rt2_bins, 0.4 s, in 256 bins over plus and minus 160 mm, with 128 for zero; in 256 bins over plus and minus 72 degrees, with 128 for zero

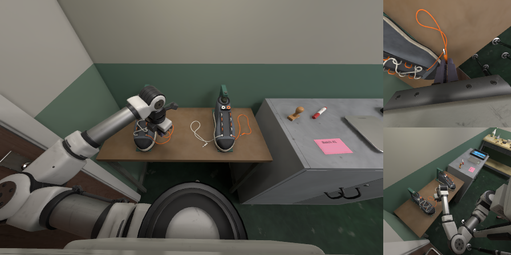R 603 150 121, 11 8 -99, -55 -82 -13, 5. Base. Camera 246 1 602, 63 1 -77, 1 -100 0

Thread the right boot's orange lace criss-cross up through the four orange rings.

0 136 153 133 110 134 191 255 128 128 128
